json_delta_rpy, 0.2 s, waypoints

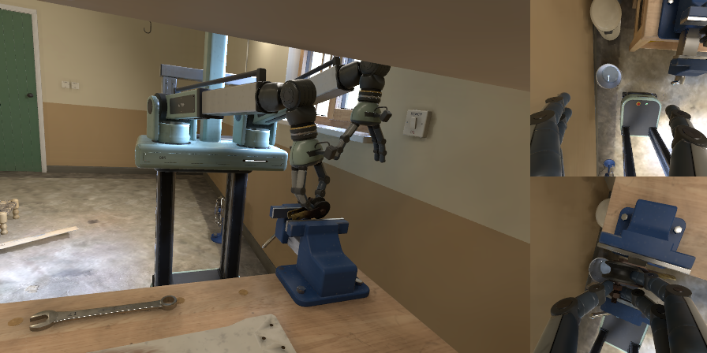R 710 104 152, 12 24 -96, 34 -92 -19, 13, tips 0 -15 145, 12 23 146, -12 7 146. L 596 300 246, 0 0 -100, 0 -100 0, 126, tips 0 75 145, 12 -74 147, -12 -74 147. Camera 1295 -257 357, -90 36 -23, 35 93 10

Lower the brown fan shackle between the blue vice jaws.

{"right": {"position": {"x": -0.1, "y": 0.1, "z": -23.6}, "rotation": {"roll": -0.2, "pitch": -0.1, "yaw": 0.1}, "grip": 0.00, "thumb": {"thumb_x": 0.0, "thumb_y": 14.9, "thumb_z": -6.6}, "index": {"index_x": 0.0, "index_y": -12.5, "index_z": -4.0}, "middle": {"middle_x": 0.0, "middle_y": -12.5, "middle_z": -6.0}}, "left": {"position": {"x": 0.1, "y": -0.2, "z": 0.3}}}
